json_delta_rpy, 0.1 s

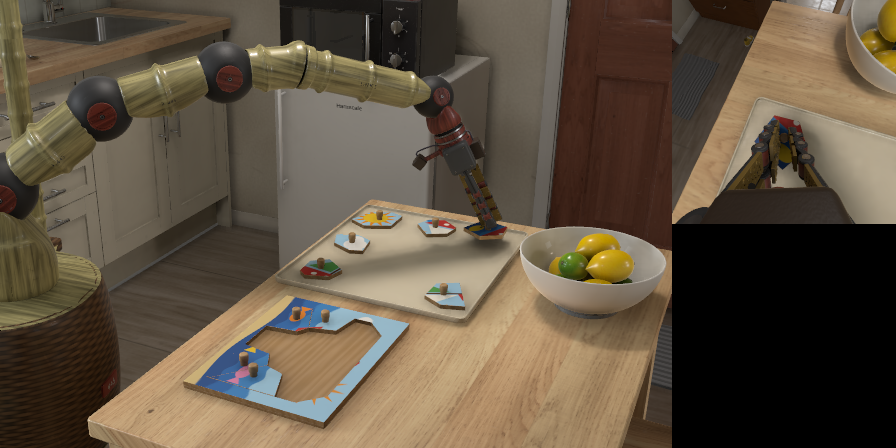R 873 405 67, 45 3 -89, 9 -100 1, 13. Base. Camera 903 -1303 743, -19 91 -38, 98 20 0

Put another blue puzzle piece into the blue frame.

{"arm": {"position": {"x": -8.5, "y": -12.7, "z": 5.4}, "rotation": {"roll": 0.0, "pitch": -0.1, "yaw": 1.0}, "grip": 0.00}}
